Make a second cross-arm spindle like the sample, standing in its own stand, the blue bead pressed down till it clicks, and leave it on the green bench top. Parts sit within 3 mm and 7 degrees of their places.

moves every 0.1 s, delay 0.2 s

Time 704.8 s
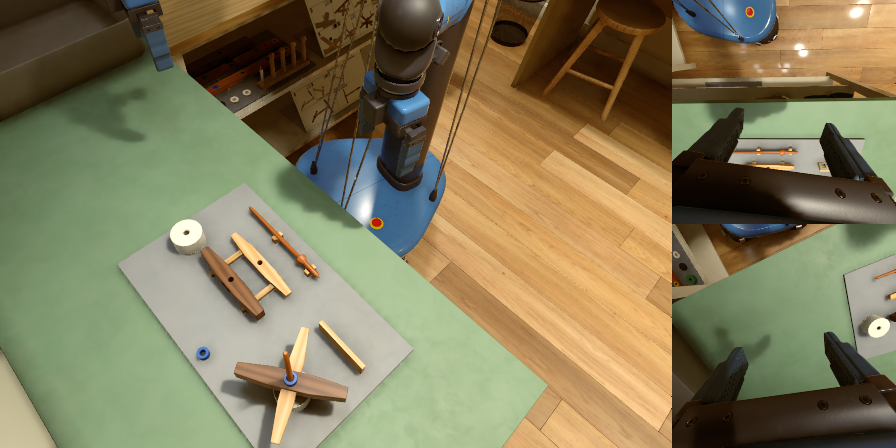C557 R427622419500600500554500416094e468577486 L525635376500600500554500416094e557599446

hold
B502503505
B506509517
B512518533
L501502496 B517526548
B520533559
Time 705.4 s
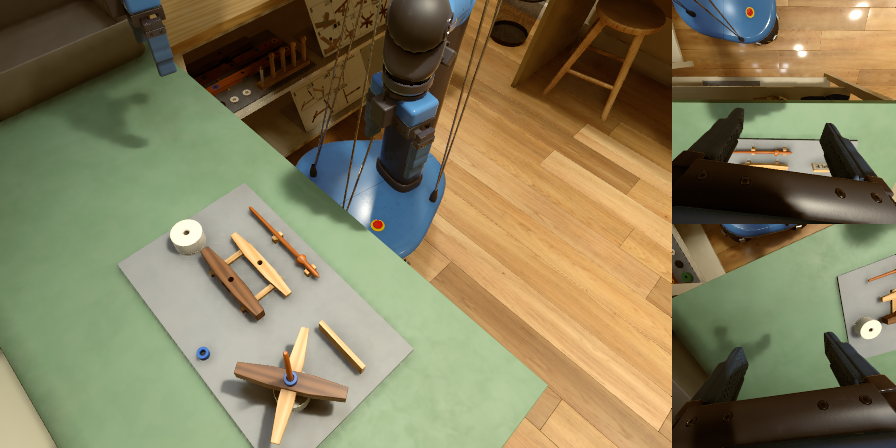C557 R428622415500600500556500417094e468577482 L528635374500600499556500417094e559599444

R502501494 B522536565
B523537567
B522536565
B519531557
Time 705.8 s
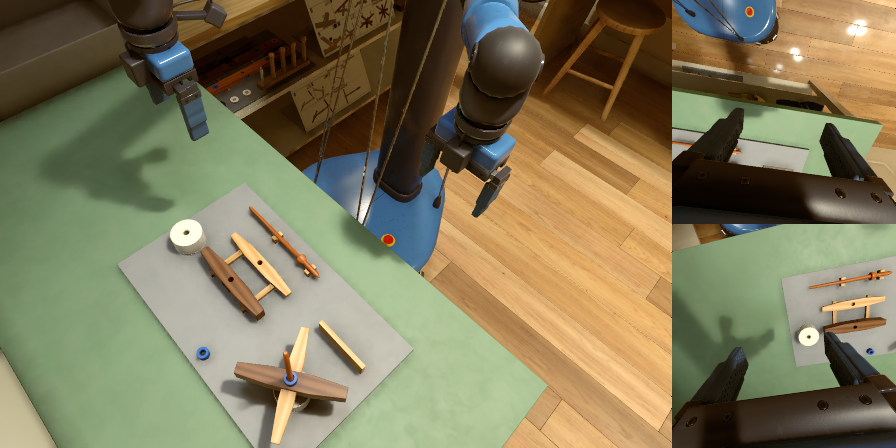C557 R448623374500600500571500429094e473577453 L554635354500600500571500429094e569599431

B515524546
B510516532
B505508515
hold
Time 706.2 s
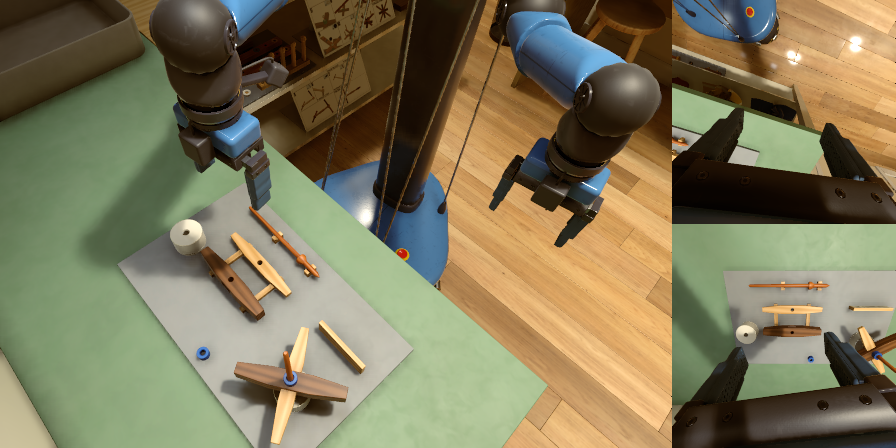C557 R471623345500600501581501442094e483577425 L579636342500600500581500442094e581599420

hold
hold
hold
hold
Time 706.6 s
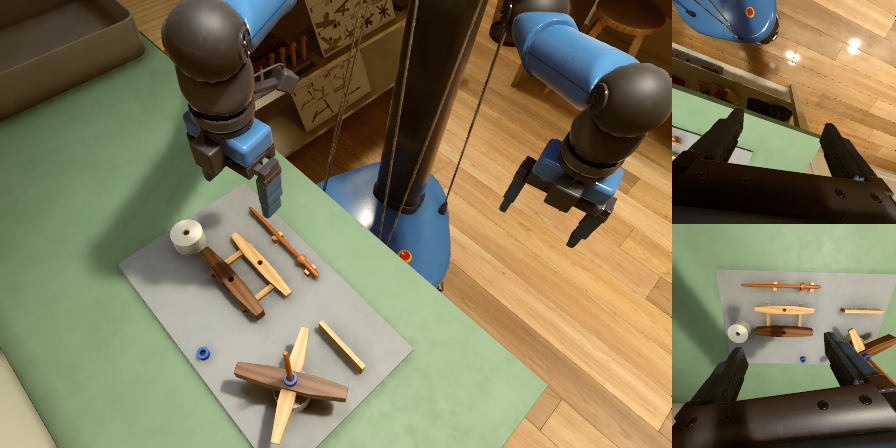C557 R473622344500600500582500443094e486577421 L581635342500600500582500443094e583599419

hold
hold
hold
hold
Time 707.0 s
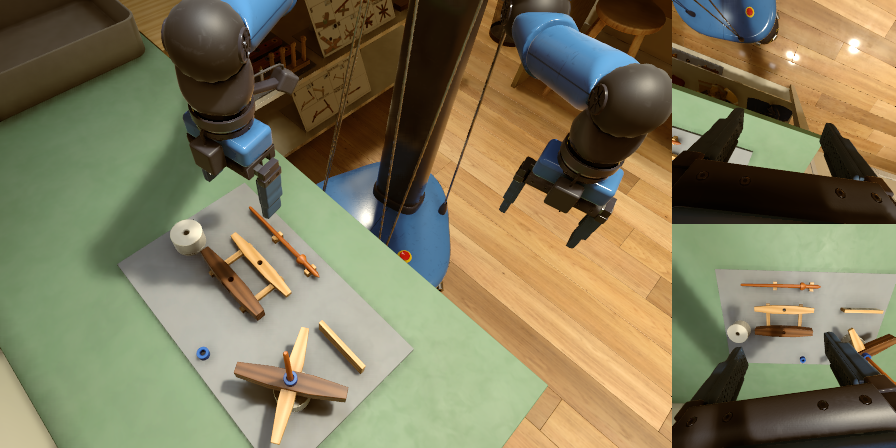C557 R473622343500600500582500443094e485577422 L581635342500600500582500443094e583599419

R497501502500502499482 L493500502499497500460
R496502502500505499500 L485501501498494500460
R493505502501510498500 L473502501496490500460
R489507503501514496500 L464503502495485499500
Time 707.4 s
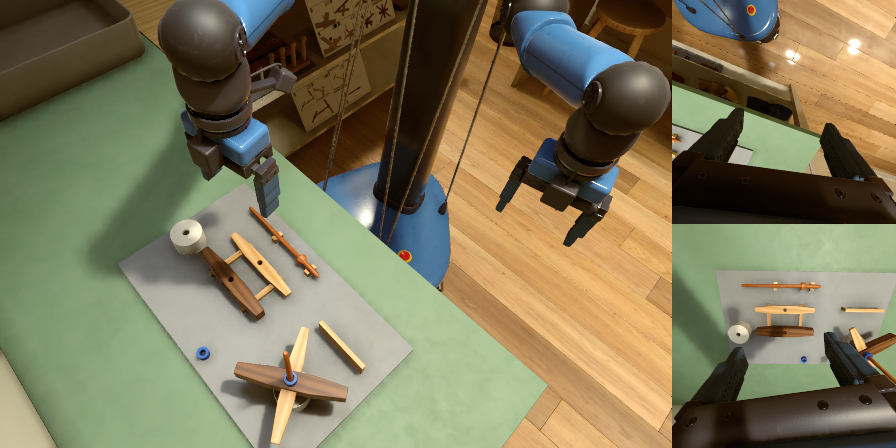C557 R472623344501600500581500442094e485577422 L580635342500600499583500444094e583599419

R486508505501516495500 L458504503494483499460
R485508506501517495500 L455504503493482500460
R486508506502517496500 L454504504493481500500
R486508505502517496500 L455504504494482500500
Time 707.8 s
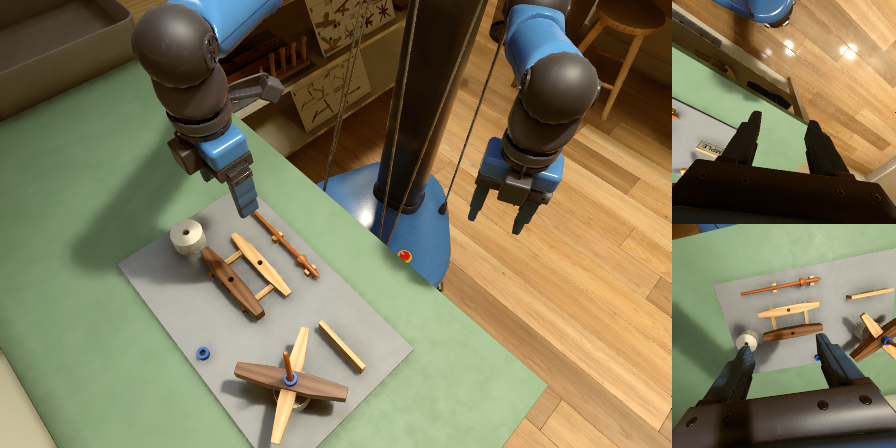C557 R467626346507600501566496425076e482577423 L563637344503600491594494466047e584599422

R486508504501517496500 L455503503494482500500
R487508504501517495500 L455503502493482500500
R486508505501517495500 L455504502493482500500
R485508505501517496500 L455504503494481500500
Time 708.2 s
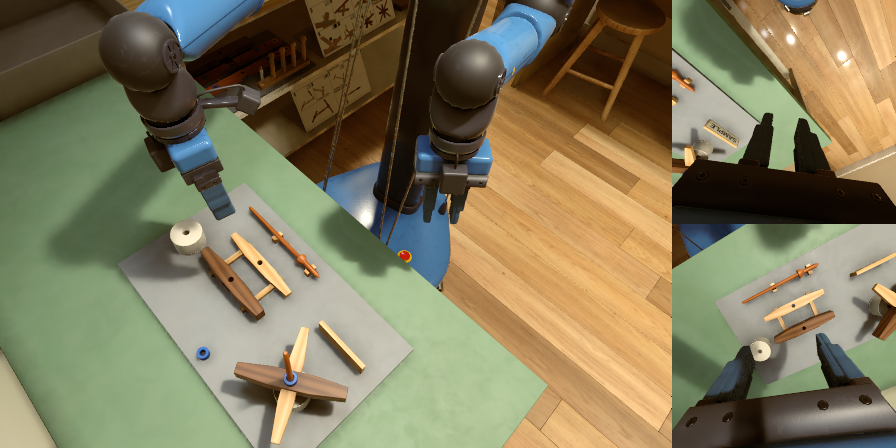C557 R461630348513599500544494410076e478577424 L543638346507598482599492494028e584599420

R486509506501517496500 L454503504494481500500
R486508506502517495500 L454503504493482500500
R486508505502517495500 L455504503493482500500
R485508504501517496500 L456504503494482501500
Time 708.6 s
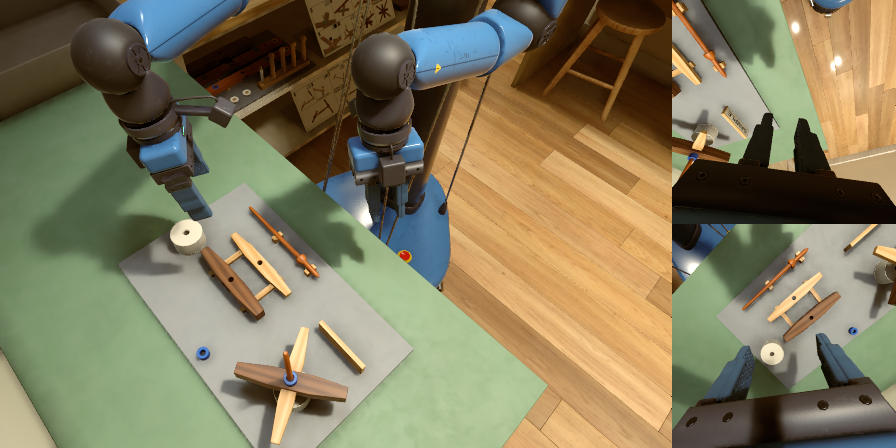C557 R455634351520598497518494402076e474578426 L523640348514596475597492523028e577599413

R486508504501518496500 L456503503494482501500
R486508504501517496500 L456503503494482500500
R486508505501517495500 L457503503494483500500
R486508505501517495500 L460502503494484500500
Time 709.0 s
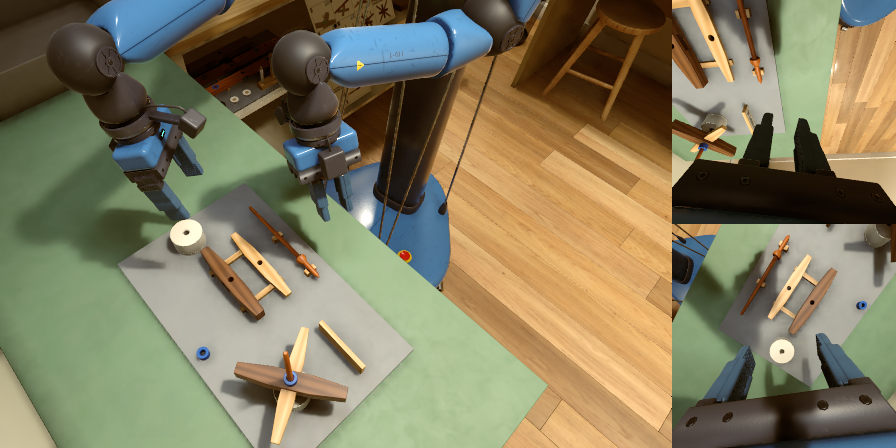C557 R449637353526596493491495401076e470578428 L503642350522593471587495549028e562596406

R487507505501516496500 L469501503495488500500
R488507504501515497500 L481501502497492500500
R492505503501511497500 L492501501
R495503502501507498500 L498500501500499501500
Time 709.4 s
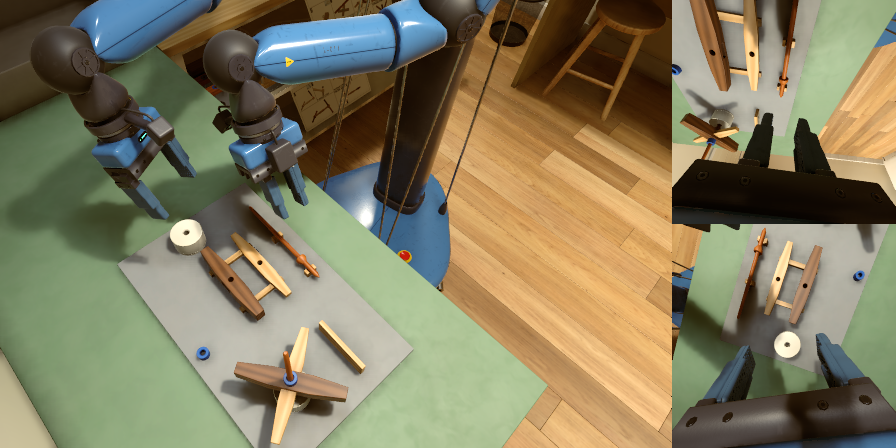C557 R443641355530595487466498406076e466579431 L488643352529590469575499567028e545589402

hold
L501499500
hold
hold
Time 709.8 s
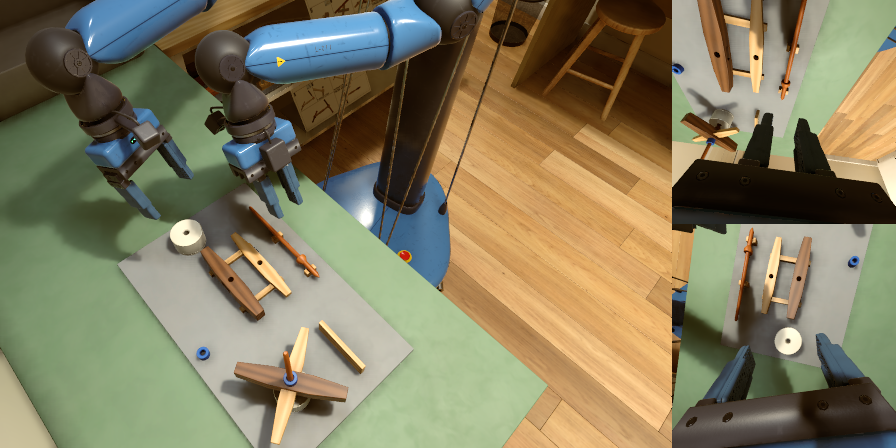C557 R441642356531594486458500409076e465579432 L486643352529590469573500568028e543588401

R500500501 L500500500
R500504501e500506501 L500504500e500504500
R500511500e500513501 L500512500e500512500
R500519500e500519501 L500519500e500519500
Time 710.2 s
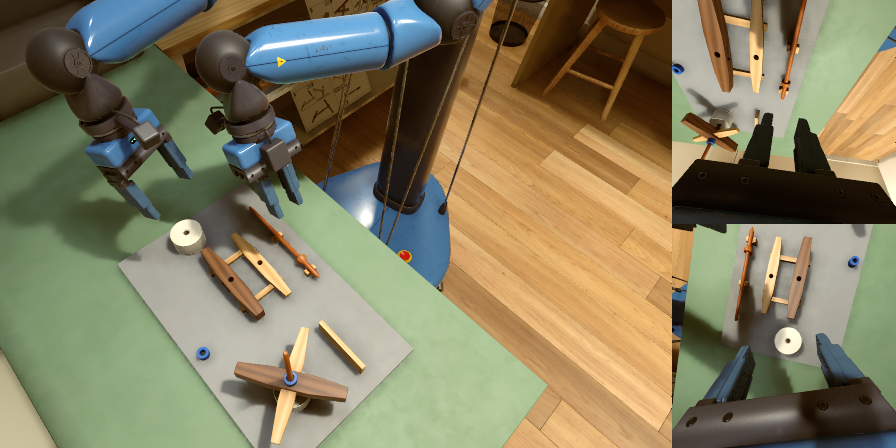C557 R441642356531594486458500409076e465579432 L486643352529591469573500568028e543588401

R500524500e500521500 L500524500e500521500
R500527500e500521500 L500526500e500521500
R500524500e500521500 L500524500e500521500
R500520500e500521500 L500520500e500521500
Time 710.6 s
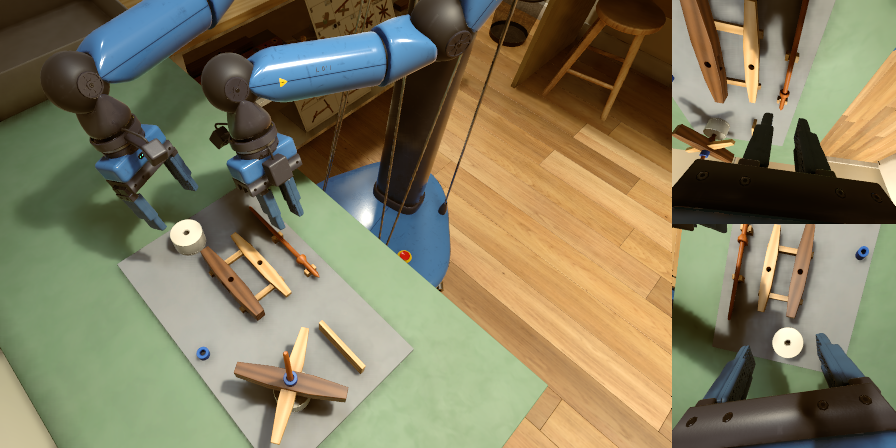C557 R441650356531594486458500409076e465586432 L486651352529591469573500568028e543595401

R500518500e500521501 L500519500e500521500
R500519500e500521501 L501519500e500521500
R500516500e501522501 L501516501e500521500
R500509500e501516501 L500508500e500515500
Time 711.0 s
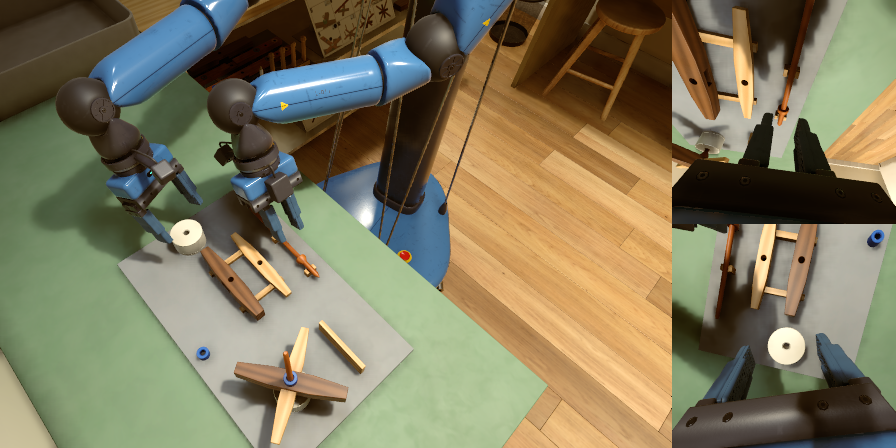C557 R441661356531594486458500409076e465595432 L486662352529591469573500568028e543604401

Re501506501 L500502500
hold
hold
hold
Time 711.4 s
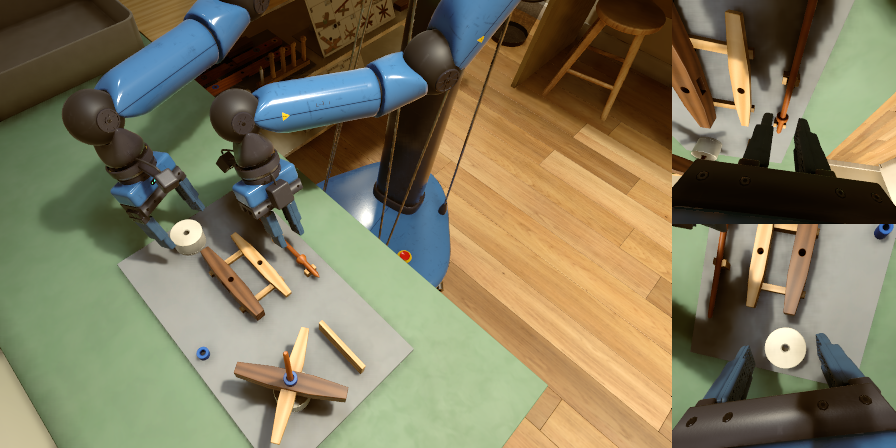C557 R441664356531594486458500409076e465602432 L486665352529591469573500568028e543611401

L500501500
R500504500 L499505500
R501510500 L499509500
R501517500 L500515500
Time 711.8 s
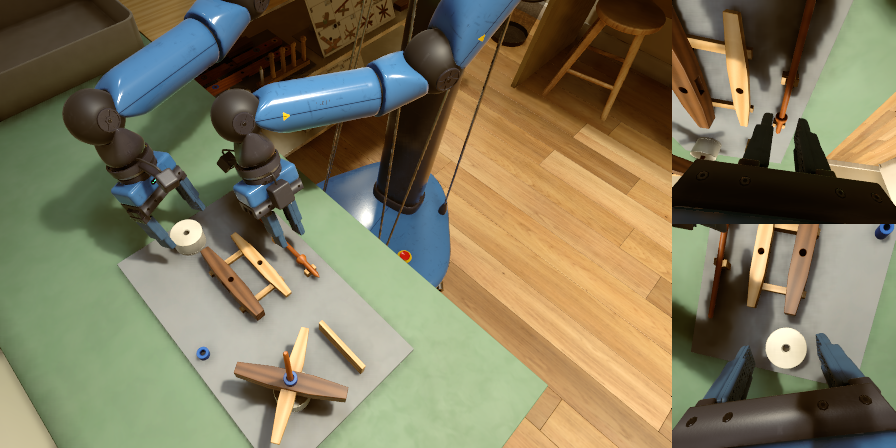C557 R441664356531594486458500409076e465602432 L487666352529591469573500568028e543611401

R501521499 L500520500
R501517499 L500517499
R501512500 L500511500
R500506500 L500506500
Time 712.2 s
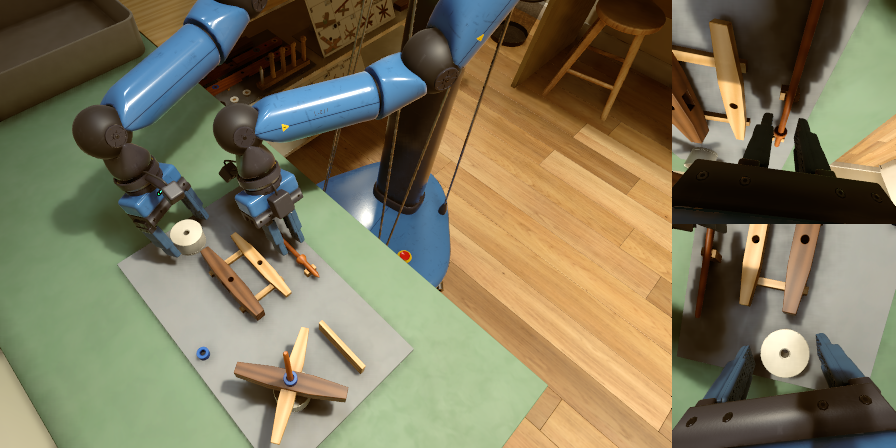C557 R441672356531594486458500409076e464600431 L486673352529590469573500568028e542610401

hold
hold
hold
hold
R500500501500501500464 L500500500500501500472
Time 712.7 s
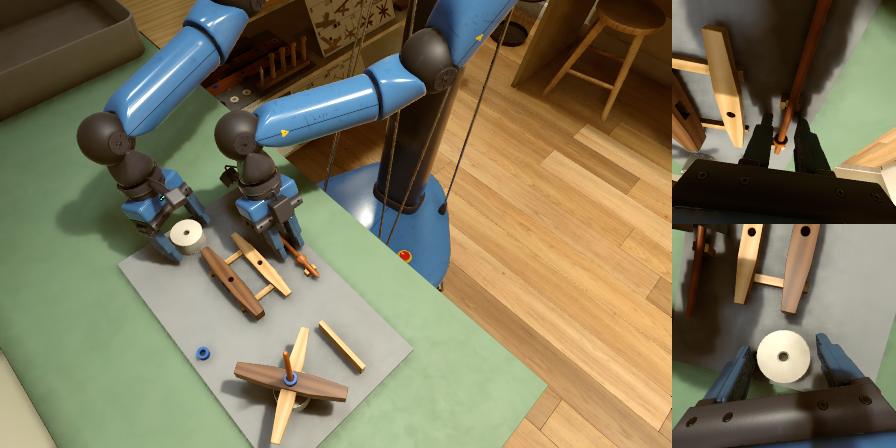C557 R441674355531594486458500409076e464600430 L486675352529591469573500568028e542610401

hold
L501500501500500500500
hold
R501500500
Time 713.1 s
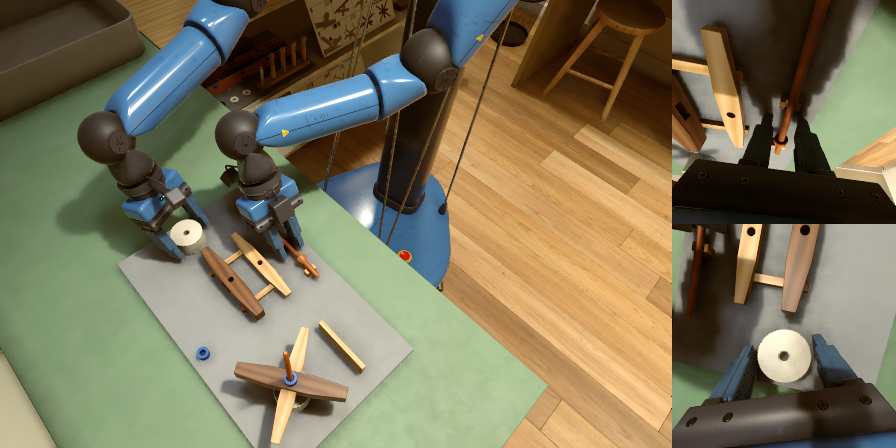C557 R441675356531594485457500410061e464600430 L486675352529591469574500568024e542610401

hold
L500499500
L500494500
L500488500501500500500
L500483500503500502500
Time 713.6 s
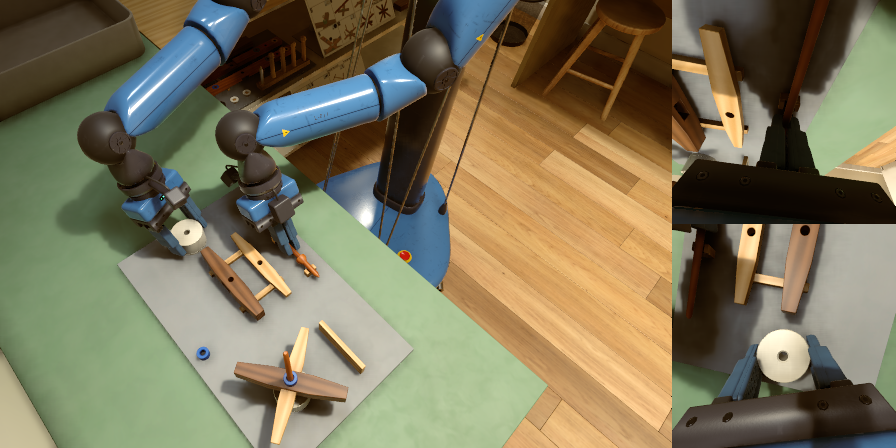C557 R441675356531594485457500410055e464600430 L486675352529591469573500568007e542610401

L500480499505500505500
L499482498508499509500
L499486498511499511500
L499489498513500513500
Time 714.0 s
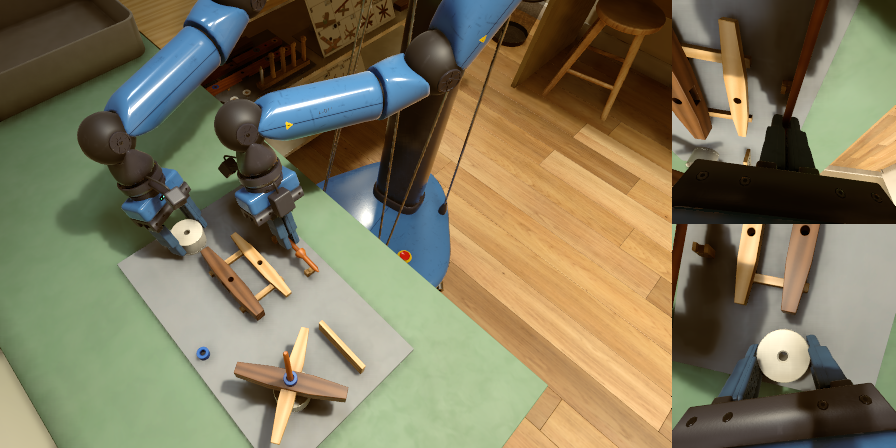C557 R441675356531594485457500410055e464600430 L486670352527592472573500568007e544611401

L498490497513500514500
L498489497513499514500
L499489498513499514500
R500500500 L499490498514500514500
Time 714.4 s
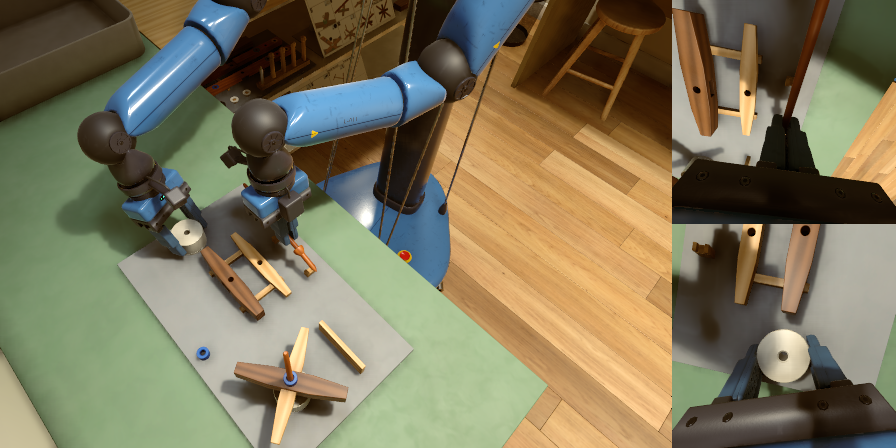C557 R441675356531594485457500410055e464600430 L486664351510599489573500568007e549612397

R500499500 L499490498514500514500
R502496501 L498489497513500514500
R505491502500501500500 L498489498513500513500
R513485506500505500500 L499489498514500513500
